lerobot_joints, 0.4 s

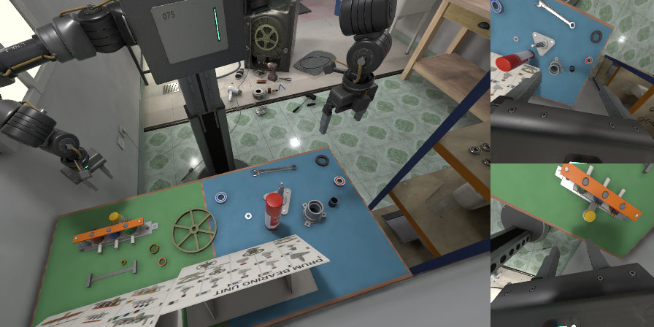R joints 87 82 -108 128 -74 -13 -78, 311 -475 209, 1 0 -100, 54 -84 1, 50. L joints 117 31 -121 93 -73 22 149, 564 287 384, 0 0 -100, 0 100 0, 110. Torso joints 940. Base. Camera 904 -126 852, -56 18 -81, 39 92 -6
{"right_j1.pos": 87.2, "right_j2.pos": 82.3, "right_j3.pos": -107.6, "right_j4.pos": 128.3, "right_j5.pos": -73.7, "right_j6.pos": -13.1, "right_j7.pos": -78.2, "right_grip.pos": 46, "left_j1.pos": 117.3, "left_j2.pos": 31.1, "left_j3.pos": -121.0, "left_j4.pos": 92.8, "left_j5.pos": -72.8, "left_j6.pos": 22.4, "left_j7.pos": 148.6, "left_grip.pos": 100, "t1.pos": 940.0, "forward.pos": 0.0, "left.pos": 0.0, "turn_left.pos": 0.0}

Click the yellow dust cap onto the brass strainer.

{"right_j1.pos": 87.5, "right_j2.pos": 82.3, "right_j3.pos": -107.3, "right_j4.pos": 128.9, "right_j5.pos": -74.5, "right_j6.pos": -12.6, "right_j7.pos": -77.4, "right_grip.pos": 46, "left_j1.pos": 117.3, "left_j2.pos": 31.2, "left_j3.pos": -121.0, "left_j4.pos": 92.8, "left_j5.pos": -72.8, "left_j6.pos": 22.3, "left_j7.pos": 148.7, "left_grip.pos": 100, "t1.pos": 940.0, "forward.pos": 0.0, "left.pos": 0.0, "turn_left.pos": 0.0}
